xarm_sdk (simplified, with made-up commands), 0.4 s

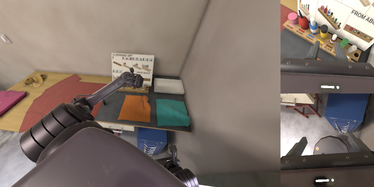R 242 27 46, 20 52 -83, 73 -65 -23, 110. L 540 467 143, 41 62 -67, 84 -54 2, 40. Base. Head 38 48. Camera 114 52 670, 52 41 -75, 62 -79 0
right.set_servo_cartesian([242.2, 26.8, 46.3, -164.8, -30.7, 40.5])
right.set_gripper_position(850)
left.set_servo_cartesian([539.6, 466.8, 143.4, 178.2, -48.1, 58.7])
left.set_gripper_position(310)
base.move(0.0, 0.0, 0.0)
head.move(38.2, 48.2)

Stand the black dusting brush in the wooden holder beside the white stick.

right.set_servo_cartesian([242.5, 26.4, 46.1, -164.8, -30.7, 40.4])
left.set_servo_cartesian([446.0, 505.0, 141.4, 178.5, -44.8, 68.5])
base.move(-0.1, 0.2, 0.0)
